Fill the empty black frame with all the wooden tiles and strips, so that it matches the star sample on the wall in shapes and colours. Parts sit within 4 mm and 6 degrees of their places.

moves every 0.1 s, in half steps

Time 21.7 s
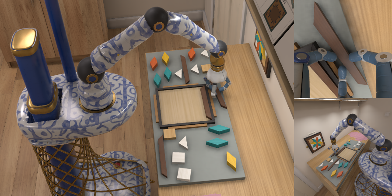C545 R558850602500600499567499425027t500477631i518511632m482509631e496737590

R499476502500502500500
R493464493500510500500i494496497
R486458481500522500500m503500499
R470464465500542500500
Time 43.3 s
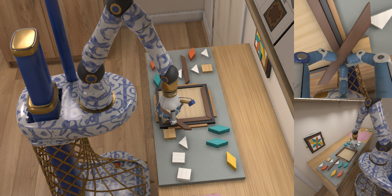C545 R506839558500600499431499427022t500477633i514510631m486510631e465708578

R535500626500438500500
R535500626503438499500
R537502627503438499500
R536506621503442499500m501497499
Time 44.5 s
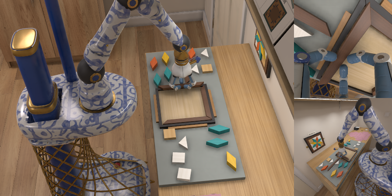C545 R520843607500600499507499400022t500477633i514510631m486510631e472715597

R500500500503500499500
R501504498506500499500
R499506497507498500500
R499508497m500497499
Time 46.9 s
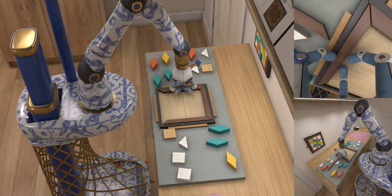C545 R521847607501600503507503400026t500475633i515511631m484511631e475717594

R498466499t500492500i510505500m491505500
R502462501t500490504i514507506m486507506
R507472512501496498500t500491506i514506508m487507508
R513484528502494497500i509504507m491504507
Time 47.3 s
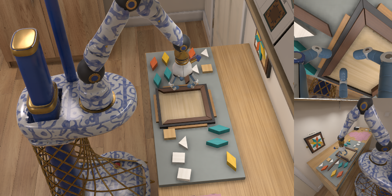C545 R521841607501600503508503400047t500466635i526516635m474516635e471714593

R524494553507488493500
R539498577511482488500t500499501m498500501
R550502597513476485500t500499501i501500500
R556504610514474483500t500500499
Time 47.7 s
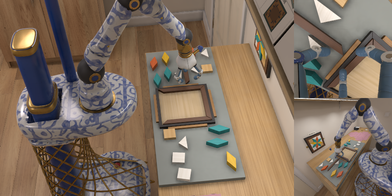C545 R527839620507599509518508402058t500463639i532519640m468519639e474716597

R552508605514476483500t500500499
R545512591513480485500t500499500
R533512566509484487500t500499501
R521510541507490490500
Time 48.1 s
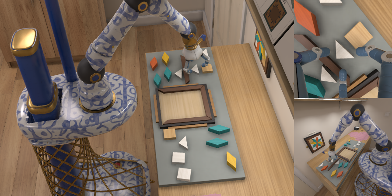C545 R539842642515597519536512408059t500462639i533519639m467519639e479723602

R509506518
R504502505
hold
hold
hold
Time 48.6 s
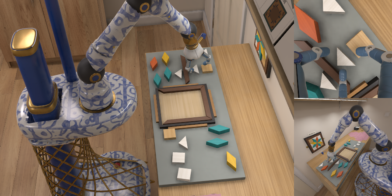C545 R540843644517596521538513409060t500462640i533519639m467519639e480724602

R500504500
R501508498
R501510498
R498508499
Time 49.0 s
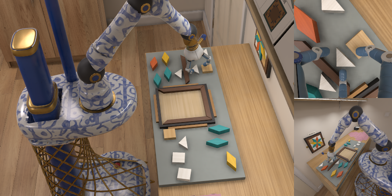C545 R540844644517596521538513409060t500462640i533519639m467519639e481724603

R498508499
R500510500
R503506502
R504502505
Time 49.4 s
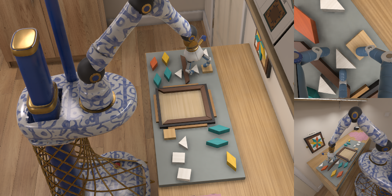C545 R540846644517596521538513409060t500462640i533519639m467519639e482725603

R504500505
R504498505
R504498505
R504498505
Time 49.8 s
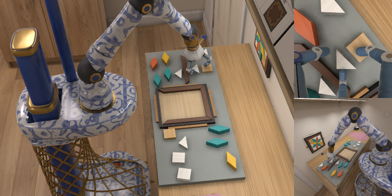C545 R541846645517596521538513409060t500462640i533519639m467519639e482726604

hold
R499496497
R498492496
R497488498
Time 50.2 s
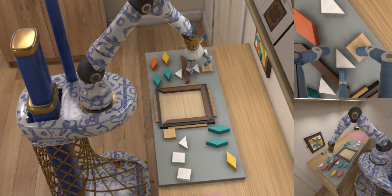C545 R541844645517596521538513409060t500462640i533519639m467519639e482725604

R498488499
R500488500
hold
hold
